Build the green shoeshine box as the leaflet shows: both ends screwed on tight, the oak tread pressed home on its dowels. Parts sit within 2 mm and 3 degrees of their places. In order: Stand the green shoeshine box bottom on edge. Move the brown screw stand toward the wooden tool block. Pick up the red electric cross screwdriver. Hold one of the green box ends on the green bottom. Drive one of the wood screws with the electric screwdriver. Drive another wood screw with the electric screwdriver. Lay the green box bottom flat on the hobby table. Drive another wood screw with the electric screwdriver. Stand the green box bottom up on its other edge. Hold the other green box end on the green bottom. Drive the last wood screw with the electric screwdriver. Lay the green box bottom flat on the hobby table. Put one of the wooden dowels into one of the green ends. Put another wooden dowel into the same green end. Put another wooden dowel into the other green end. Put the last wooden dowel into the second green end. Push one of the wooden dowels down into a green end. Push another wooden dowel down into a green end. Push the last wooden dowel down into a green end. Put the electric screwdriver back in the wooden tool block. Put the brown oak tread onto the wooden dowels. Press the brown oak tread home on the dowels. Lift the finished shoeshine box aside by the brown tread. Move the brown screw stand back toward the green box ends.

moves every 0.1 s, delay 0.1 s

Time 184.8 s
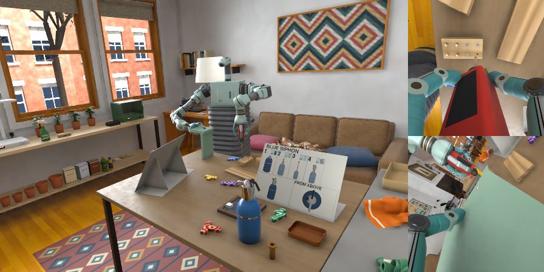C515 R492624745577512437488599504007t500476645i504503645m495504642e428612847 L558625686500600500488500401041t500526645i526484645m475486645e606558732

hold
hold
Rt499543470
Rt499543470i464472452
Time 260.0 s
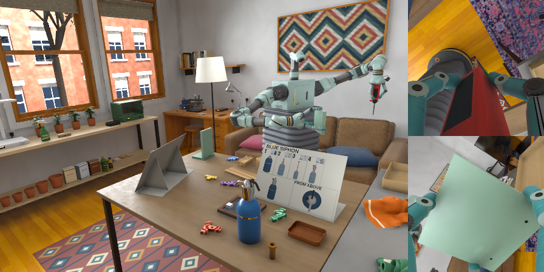C515 R652588626600500492500600501130t500438650i567536648m428538646e535591682 L789574710500600500568500427039t500524645i521481645m472493645e791530776

B452469454
B447466449
Rt499538496m576469492 B444464445
B441462443
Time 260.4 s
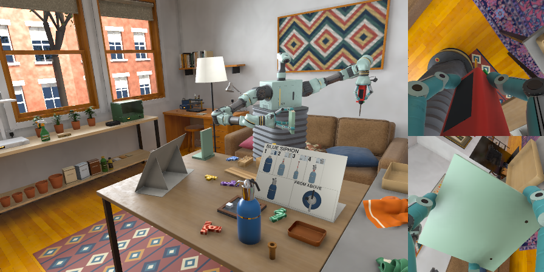C515 R612588640598500479501600501130t500438650i567536648m428538646e503591713 L759573705500600500557500418039t500524645i521481645m472493645e770530769

B439462442
B439462442
B440462442
B443463444
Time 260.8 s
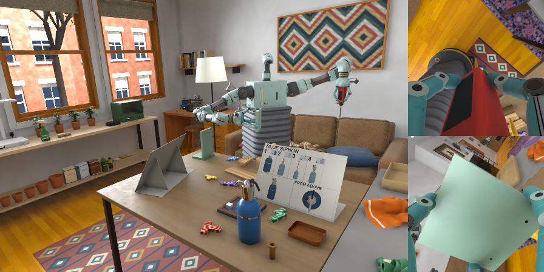C515 R567588666593499463501600501130t500438650i567536648m428538646e473591755 L723573705500600500543500410039t500524645i521481645m472493645e745530766

B447466448
L500500499 B451468453
R504501496t499537496i423471487m576470492 B457471458
Re499495496 B464475464
